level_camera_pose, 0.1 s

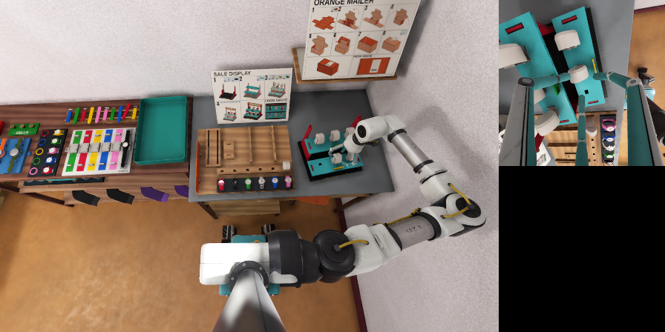R 432 1014 441, -1 100 6, -56 4 -83, 53, tips 0 -33 200, 28 16 200, -29 16 200. Base. Camera 1155, -1 93 36, 100 1 0
R608754360499600506444504417053t500500500i500500500m500500500 B500500500

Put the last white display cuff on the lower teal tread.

R604749359499600505477505403053
